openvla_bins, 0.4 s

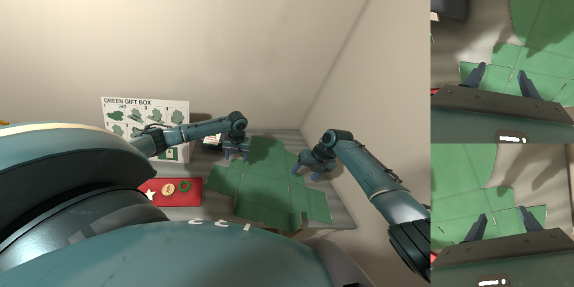R 374 131 610, -8 69 72, 95 27 -15, 70. L 97 69 670, 8 72 69, 95 14 -26, 70. Base. Head 36 45. Camera 1365, 0 -71 -71

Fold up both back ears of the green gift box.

129 133 134 128 128 128 162 128 134 134 128 128 128 162 128 128 128 128 128
